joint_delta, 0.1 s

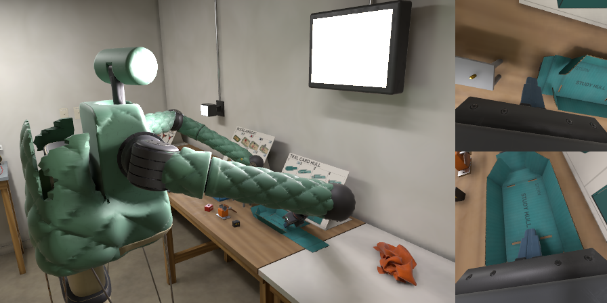R joints 74 30 -106 86 -65 32 -57, 793 34 17, -1 68 -74, 100 2 1, 0. L joints 86 46 -113 96 -96 64 53, 785 276 61, 0 -1 -100, 2 -100 1, 0. Torso joints 845. Base. Camera -206 -1162 832, 48 83 -27, 86 -51 -4

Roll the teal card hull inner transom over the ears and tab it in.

R497497498497499500500500 L483492498484490489498500 B500500500
